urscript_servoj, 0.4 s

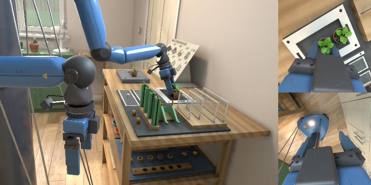R joints 7 -34 131 0 -96 -7, 225 -235 45, 0 0 -100, 0 -100 0, 94. L joints 31 10 88 20 -83 -54, 524 396 41, 39 -17 -91, -38 -92 1, 43. Torso joints 831. Base. Camera 374 -694 393, -2 94 -33, 100 5 8
servoj([0.1294, -0.5984, 2.2801, -0.0006, -1.6810, -0.1298]) # right
rq_move(0) # right
servoj([0.5473, 0.1717, 1.5295, 0.3548, -1.4458, -0.9377]) # left
rq_move(139) # left
set_torso([0.831])
set_base([0.000, 0.000, 0.0000])

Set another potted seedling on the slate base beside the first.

servoj([0.5497, 0.1841, 1.6684, 0.3521, -1.5869, -0.8881]) # left
rq_move(147) # left
set_base([0.000, 0.000, 0.0001])
